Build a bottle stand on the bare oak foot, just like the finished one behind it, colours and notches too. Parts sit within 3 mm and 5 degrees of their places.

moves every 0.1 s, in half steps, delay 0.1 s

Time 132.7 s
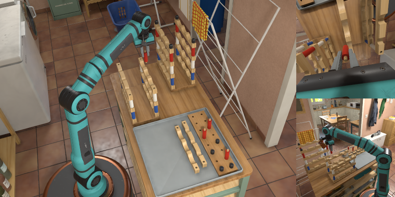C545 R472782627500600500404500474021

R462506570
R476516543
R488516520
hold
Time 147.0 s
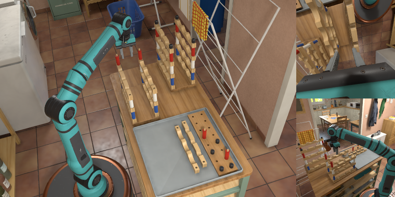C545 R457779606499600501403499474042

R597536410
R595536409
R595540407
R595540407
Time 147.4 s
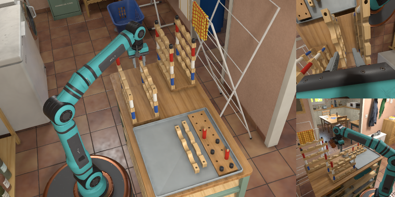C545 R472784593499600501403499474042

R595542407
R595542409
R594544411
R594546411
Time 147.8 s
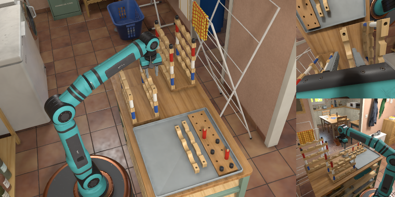C545 R488792577499600501403499474042

R594548411
R594548411
R592550411
R592554413
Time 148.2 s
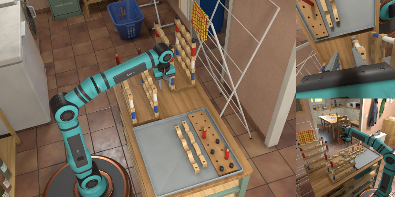C545 R505800563499600501403500474042

R592556413
R591556415
R591558415
R591558415
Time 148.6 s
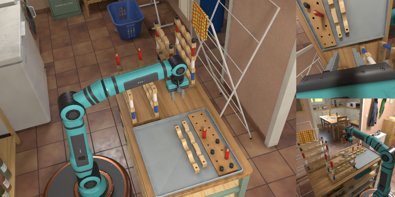C545 R523812546499600501403500474042

R591558415
R591558415
R589560416
R586562418499500498500
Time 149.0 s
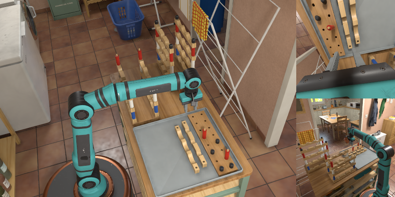C545 R539822532499600501403500474042

R578564426
R567564435
R545558456
R526548474
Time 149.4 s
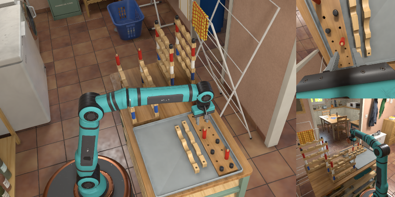C545 R549832522500600501403500474042

R508530492
hold
R498502499
hold
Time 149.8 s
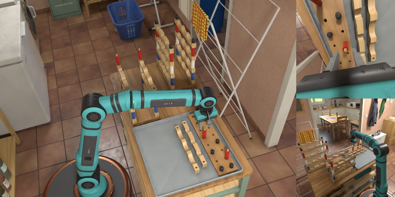C545 R550836521500600500403500474042

hold
R498510499
R498526499500498500500
R498546499
R498556499
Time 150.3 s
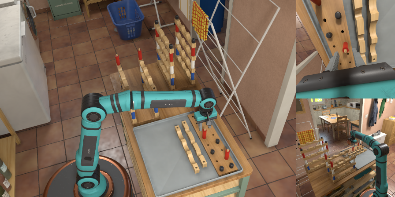C545 R550840521500600500404500473042

R498552499
R498540499
R498522499
R498508499
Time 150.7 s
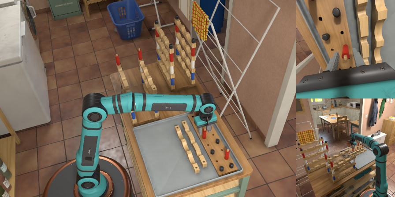C545 R550849521500600500404500473042

hold
R498498499500500500460
R498498499500500500460
R498498499500500500461
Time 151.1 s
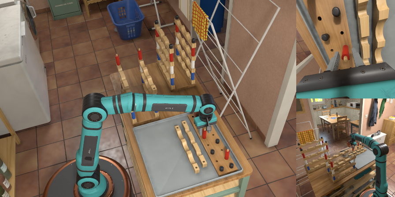C545 R550849521500600500404500473022

hold
R498494499
R498478499
R496458501
R488432507
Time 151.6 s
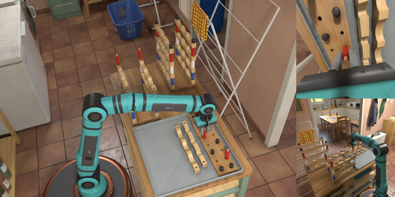C545 R550847521500600500404500473021

R477416516
R454408533
R435406546
R420408557
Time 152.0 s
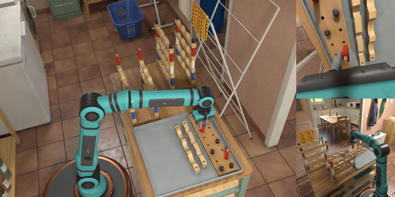C545 R546834525500600500404500473021

R414410561
R412412563
R412414563
R412414563
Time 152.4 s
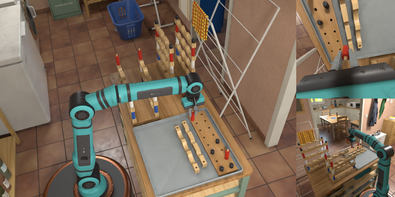C545 R531818535501600500404500473021

R411414565
R411414565
R410416564
R410418564
